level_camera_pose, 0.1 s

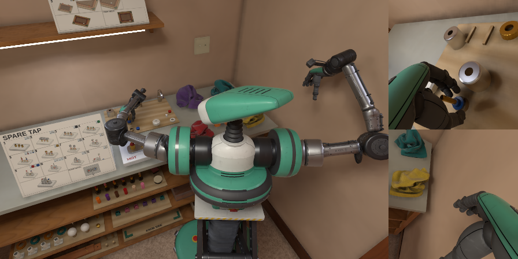R 527 533 884, 0 100 0, 2 0 100, 96, tips 15 -12 123, 21 106 124, 4 106 125, -13 107 122, -28 104 102. L -406 878 1106, 0 100 -1, 98 -1 -21, 28, tips 15 -25 124, 24 -68 126, 6 -69 125, -10 -40 66, -21 -39 59. Base. Camera 920, 0 66 75, 100 0 0
R632633471500600500502500600096t500500500i500500500m500500500r500500500l500500500 L398719527500600499598499479028t500500500i500500500m500500500r500500500l500500500 B500500500

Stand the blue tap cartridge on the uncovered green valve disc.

L398719527500600499598499479025t500497500i500503500m501503500
